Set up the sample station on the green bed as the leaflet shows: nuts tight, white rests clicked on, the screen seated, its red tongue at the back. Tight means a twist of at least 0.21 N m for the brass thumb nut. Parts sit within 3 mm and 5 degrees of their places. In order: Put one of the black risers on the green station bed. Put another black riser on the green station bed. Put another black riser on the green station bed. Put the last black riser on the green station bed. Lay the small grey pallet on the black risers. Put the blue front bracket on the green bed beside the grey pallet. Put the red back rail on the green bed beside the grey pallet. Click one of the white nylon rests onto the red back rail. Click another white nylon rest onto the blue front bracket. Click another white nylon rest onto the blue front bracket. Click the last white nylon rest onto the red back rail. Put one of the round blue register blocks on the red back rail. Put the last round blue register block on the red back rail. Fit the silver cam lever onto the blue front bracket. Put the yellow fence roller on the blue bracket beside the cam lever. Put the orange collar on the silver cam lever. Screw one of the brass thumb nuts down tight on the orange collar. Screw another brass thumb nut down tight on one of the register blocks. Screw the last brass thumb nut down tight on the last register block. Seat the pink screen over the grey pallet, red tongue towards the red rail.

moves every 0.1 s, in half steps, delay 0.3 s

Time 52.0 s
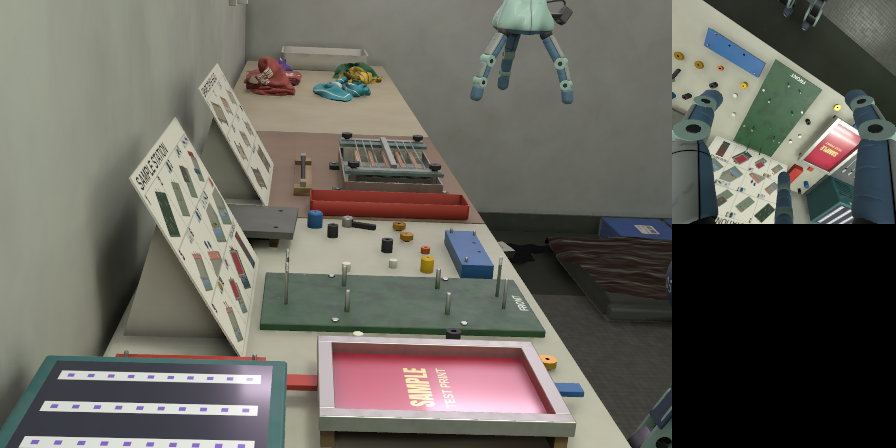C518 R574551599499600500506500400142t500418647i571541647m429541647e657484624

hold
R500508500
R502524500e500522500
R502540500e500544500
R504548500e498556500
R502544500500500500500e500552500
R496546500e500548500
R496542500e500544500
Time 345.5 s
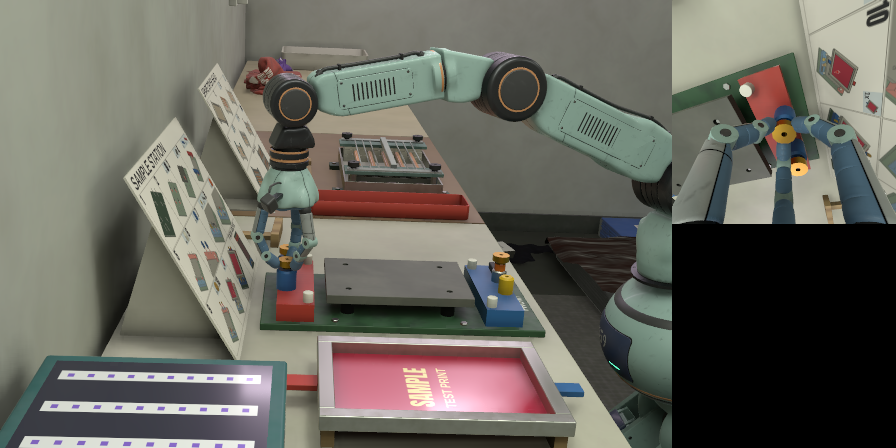C518 R486618577500600500438500579021t500482646i516509646m484509646e570551598

R498500500500614500500
R500500500500612500500t500510495i485493492m513494493
R500500502502614500500t500504498i494497497m506497498
R500500502502610500500t500499500i501500500m499500500
R500500500500574500500t500497500i502501500m498501500
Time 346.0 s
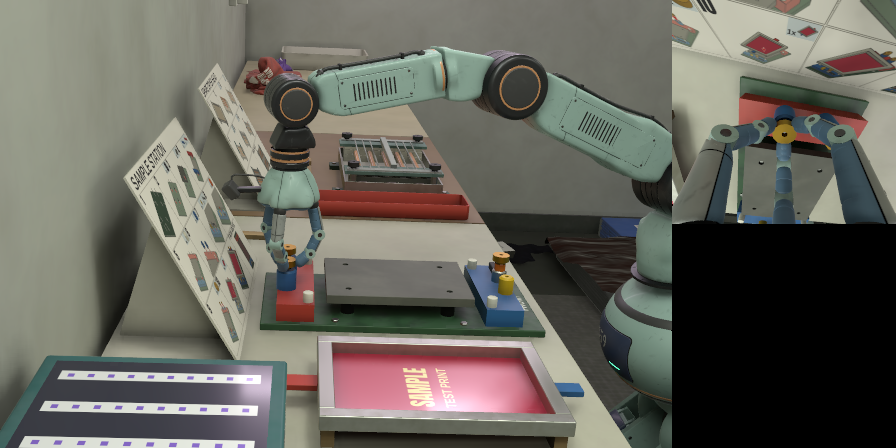C518 R486618577500600500539500592021t500482646i516509646m484509646e570550598

R500500500500530500500t500497500i503502500m497502500
hold
R500500500t500499500
R500500500500496500500t500499500i501501500
R500500500500462500500t500499500
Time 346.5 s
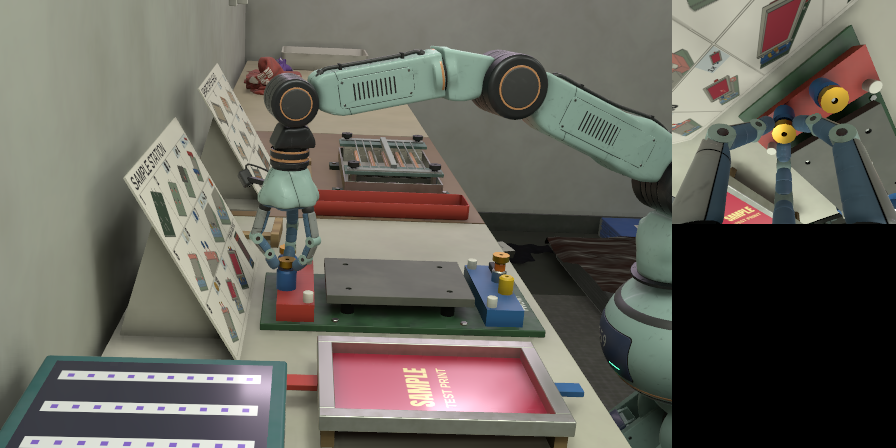C518 R486618577500600500592500539026t500478646i519510646m482510646e570550598

R500500500500416500500t500499500m499501500
R500500500500394500500t500499500i500501500
R500500500498388500500
R500500500498386500500
R500500500500386500500
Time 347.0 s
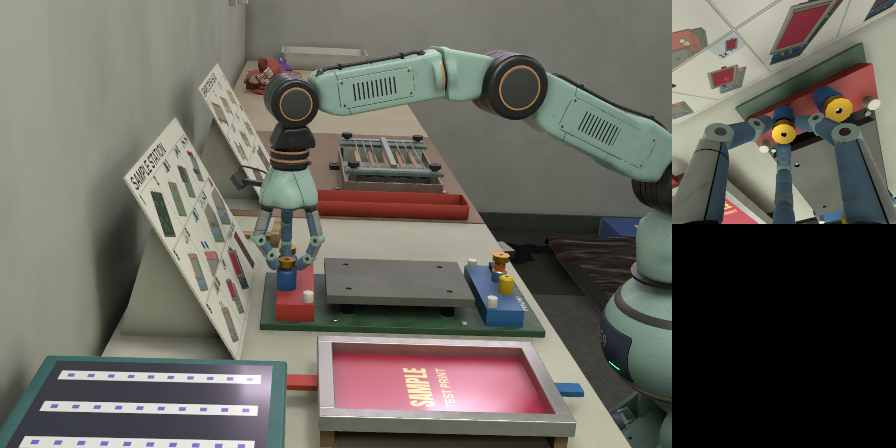C518 R486618577500600500576500565030t500477646i520511646m480511646e570550598

R500500500500386500500
R500500500498386500500
R500500500498386500500
R500500500500388500500
R500500500500386500500
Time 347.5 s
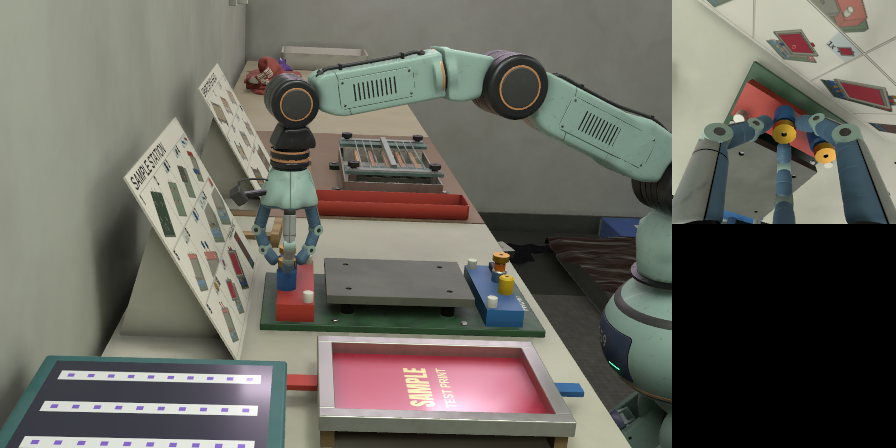C518 R486618577500600500480500598031t500476646i520512646m479512646e570550598

R500500500500386498500
R500500500500386498500
R500500500498388500500
R500500500498386500500
R500500500500386500500
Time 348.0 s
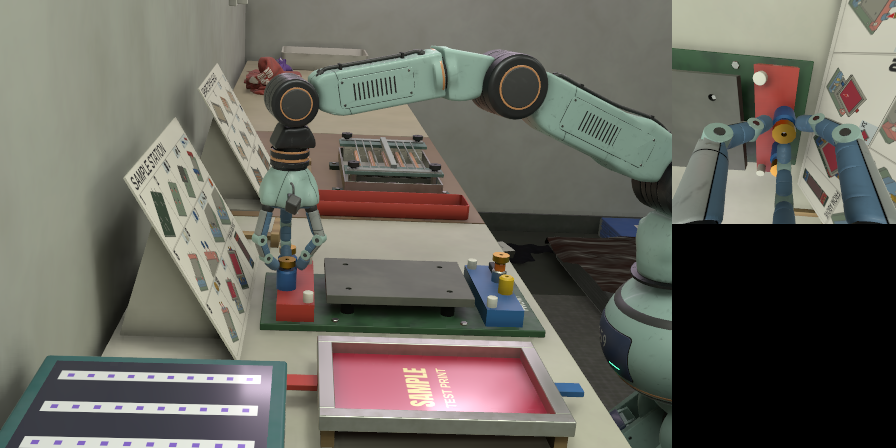C518 R486618577500600500404500529031t500476646i520512646m479512646e570550598

R500500500500386500500
R500500500498388500500
R500500500498388500500
R500500500500388500500
R500500500500388500500
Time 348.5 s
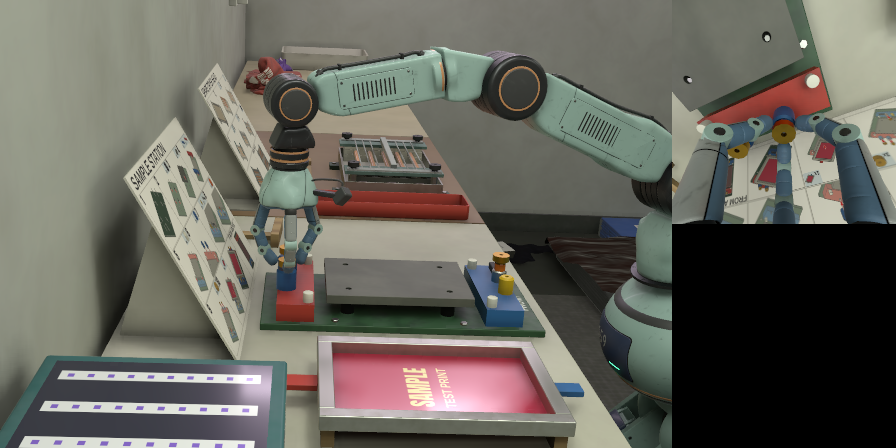C518 R486618577500600500421500438031t500476646i520512646m479512646e570550598

R500500500500388500500
R500500500500386500500
R500500500498386500500
R500500500498386500500
R500500500500386500500t500503500i497498500m502498500
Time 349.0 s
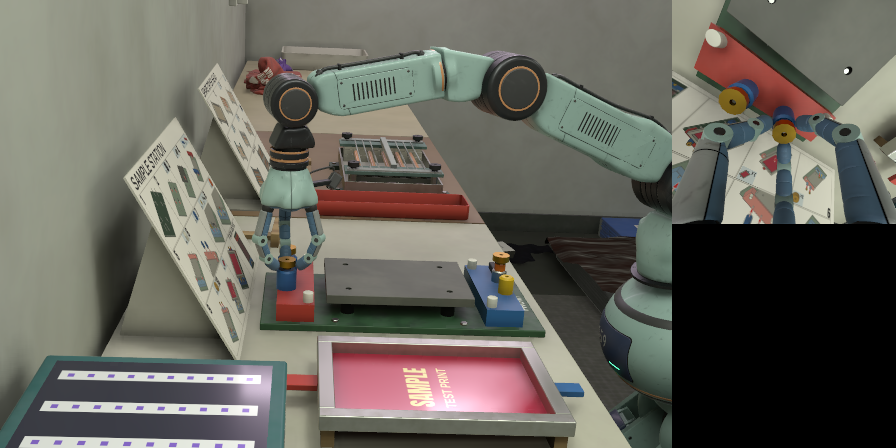C518 R486618577500600500515500401031t500476646i520512646m479512646e570550598

R500500500500386500500t500505500i496497500m504498500
R500500500498388500500
R500500500498424500500t500505500i496498500m504498500
R500500500500470500500t500499500i500499500m504498500
Rt500502499i497498499m502499499
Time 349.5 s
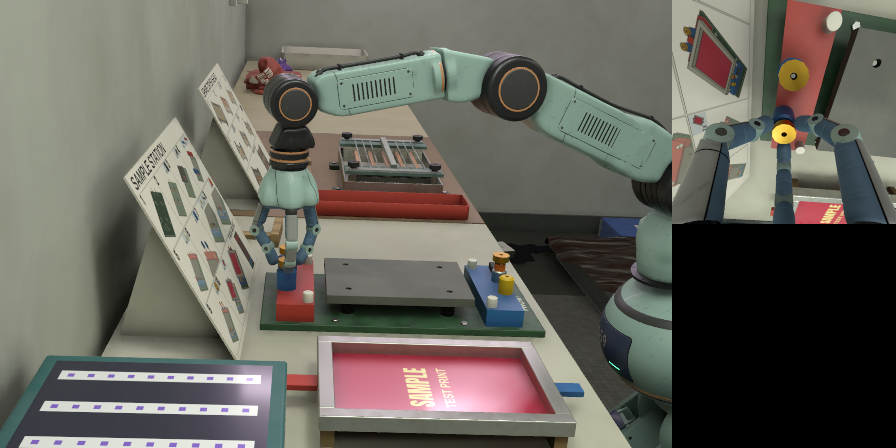C518 R486618577500600500597500475027t500479646i518511647m481511646e570551598

Rt500507496i491494495m509495495
R500500500500504500500t500511496i487492493m511494494
R500500500500538500500t500510496
R500500500500582500500i489492494
R500500500502608500500i488492494m510493495
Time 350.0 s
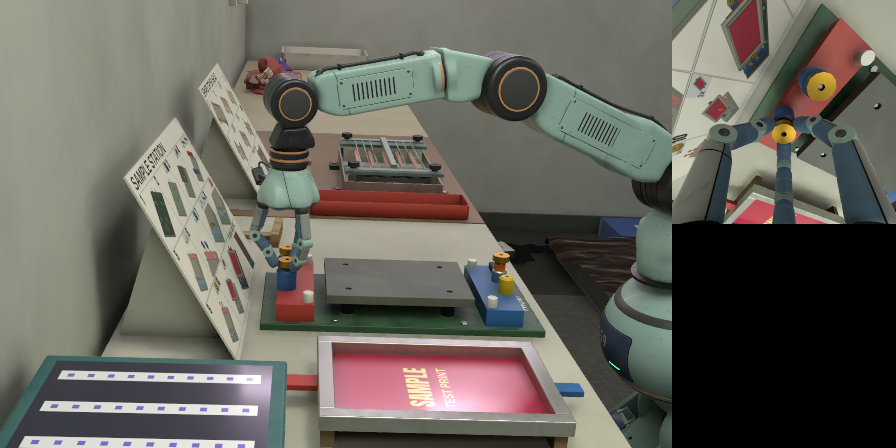C518 R486618577500600500600500510023t500480646i517511647m483510646e570551598

R500500500502616500500t500510496i486491493m512492494
R500500500502614500500t500512495i484491492m513490493
R500500500500614500500t500512494i483491491m513490492
R500500500500612500500
R500500500502614500500
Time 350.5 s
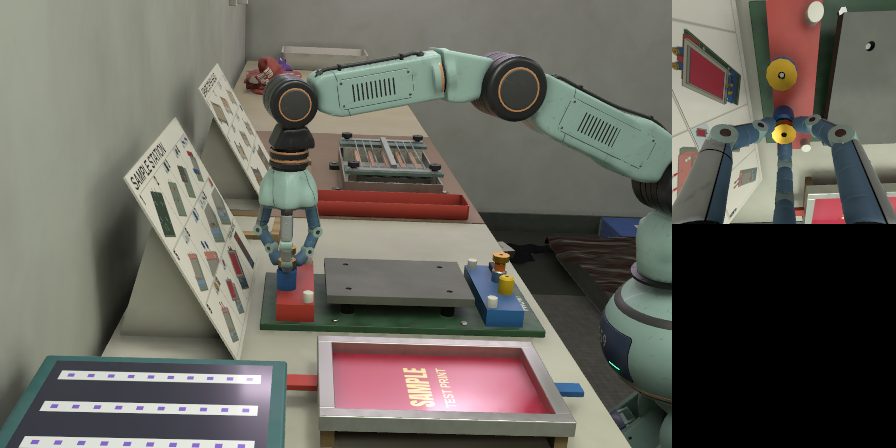C518 R486618577500600500581500441022t500481646i517509646m485510646e570551598

R500500500502614500500
R500500500502614500500
R500500500500612500500
R500500500500614500500
R500500500502614500500
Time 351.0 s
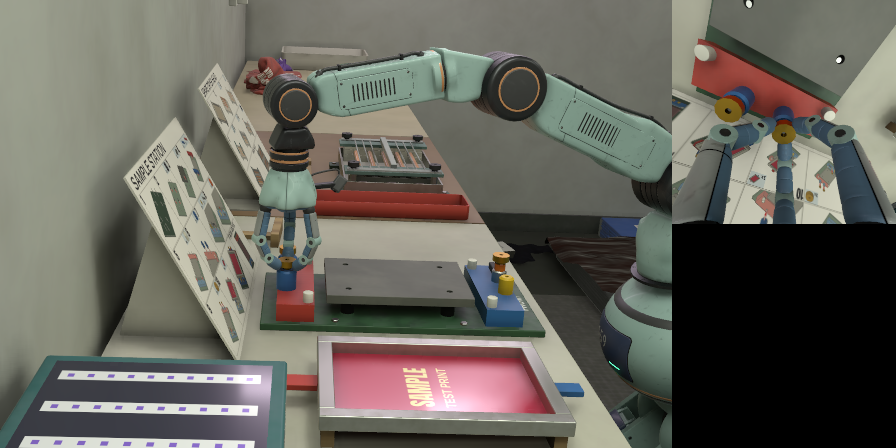C518 R486619577500600500487500401021t500481646i516510646m485510646e570551598

R500500500502616500500
R500500500500614500500
R500500500500614500500
R500500500502614500500
R500500500502614500500
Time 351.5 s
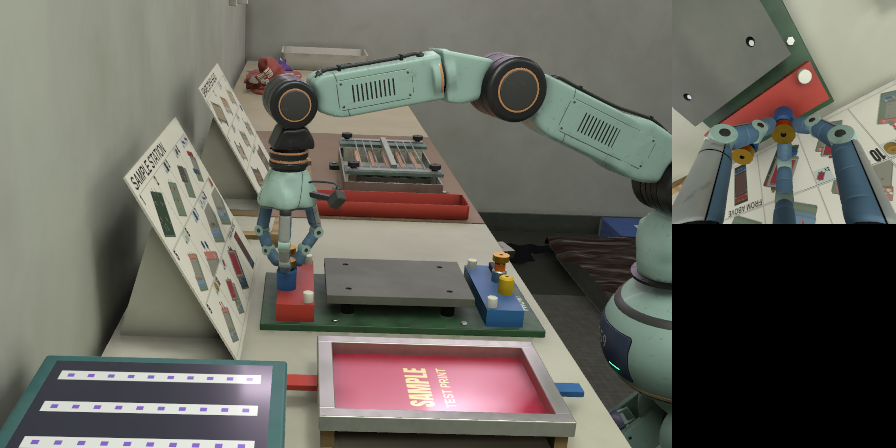C518 R486619577500600500411500454021t500481646i516510646m485510646e570551598

R500500500500614500500t500513494i484490491m512490493
R500500500500614500500
R500500500502614500500
R500500500502612500500
R500500500502614500500
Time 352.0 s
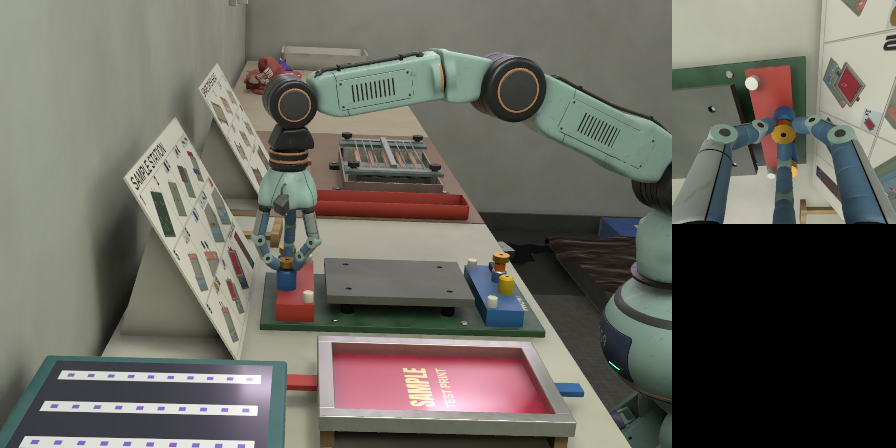C518 R486619578500600500423500564021t500481646i516510646m485510646e570551598

R500500500502614500500
R500500498502614500500
R500500498502612502500t500511495i487491493m511491494
R500500500502614502500t500505498i494496497m505496497
R500500500500610500500t500499500i501500500m499500500
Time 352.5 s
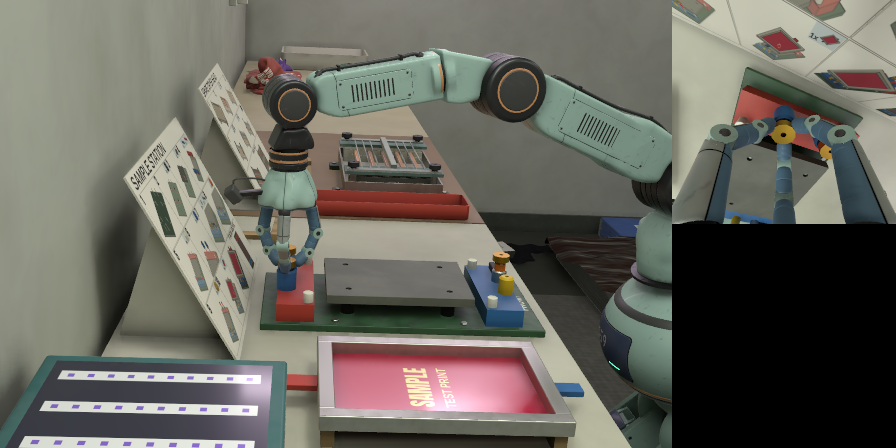C518 R486619578501600500519500598021t500481646i516509646m484509646e569551598

R500500500500576500500t500497500i502501500m498501500
R500500500500532500500t500497500i502502500m497501500
hold
Ri501501500
R500500500500496500500t500499500i501501500
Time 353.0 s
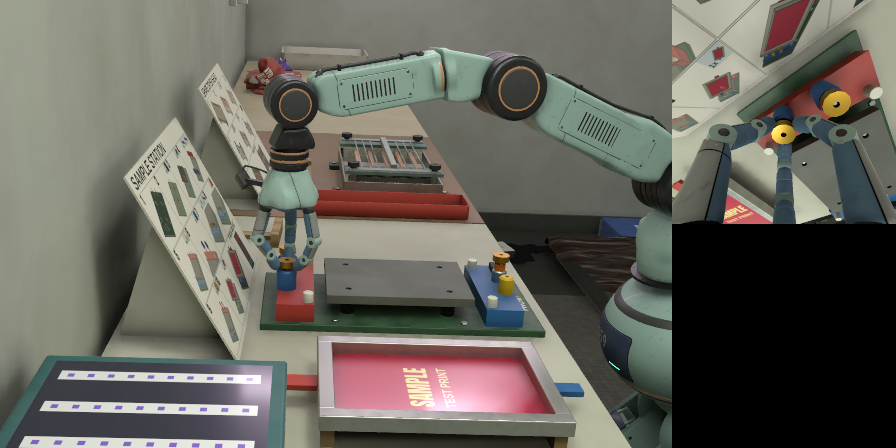C518 R486619578500600500591500542025t500480646i518510646m483511646e570550598

R500500500500462500500t500499500i501500500m499501500
R500500500500418500500i501500500
R500500500500392500500t500499500i501500500
R500500500498388500500m499500500
R500500500498388500500
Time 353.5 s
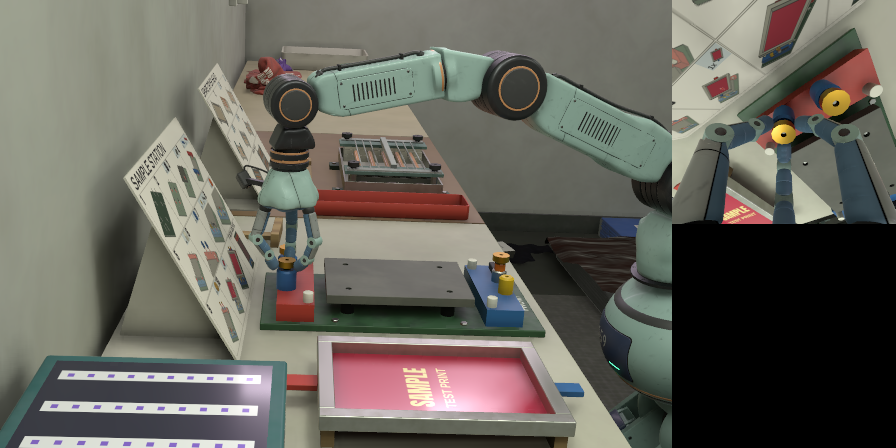C518 R486619578500600500587500550029t500477646i519512646m481511646e570550598

R500500500500386500500
R500500500500386500500
R500500500498388500500
R500498500498388500500
R500498500500386500500
